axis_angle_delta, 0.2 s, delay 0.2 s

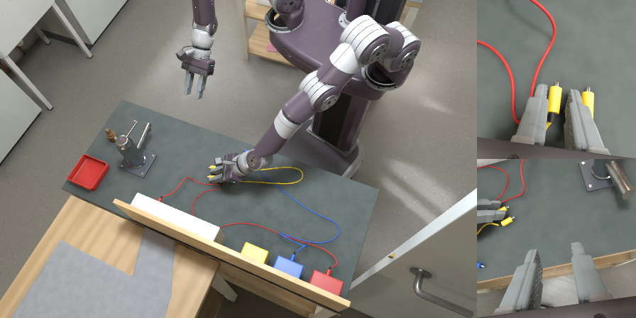R 433 -277 186, 62 17 -76, 25 -97 -1, 34. L 572 -83 18, 42 -59 -69, -81 -59 0, 22. Base. Camera 828 395 1163, -28 -36 -89, -66 75 -9

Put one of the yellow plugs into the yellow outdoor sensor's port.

right position: 0.0 0.0 0.0
left position: 0.0 0.0 -0.1; rotation: 0.10 -0.33 0.94 0.1; gripper: 0.0
base: 0.0 0.0 0.0
